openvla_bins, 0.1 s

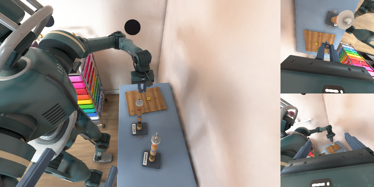R -104 121 247, 24 -70 67, 97 19 -15, 110. L 9 -20 792, -1 63 78, -99 10 -9, 17. Camera 1626, 0 -63 -77

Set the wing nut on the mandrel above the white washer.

128 128 128 128 128 128 255 122 128 116 128 127 126 0
